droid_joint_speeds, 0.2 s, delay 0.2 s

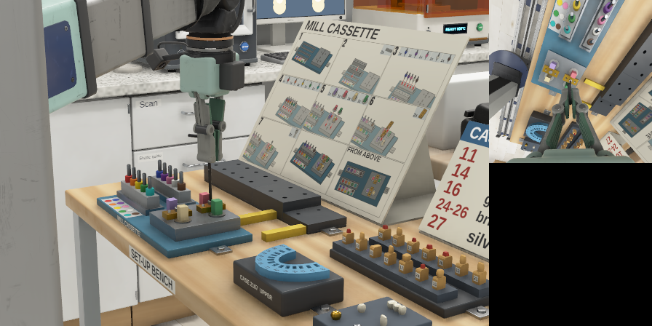R joints 54 97 105 105 1 -97 -81, 446 -534 119, 1 1 -100, 46 -89 0, 3. Torso joints 625. Camera -529 -24 390, 84 -49 -25, -50 -86 -1

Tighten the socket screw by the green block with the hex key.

[-0.01, 0.00, -0.003, -0.003, -0.04, 0.03, 2.26, 1.00, 0.000]
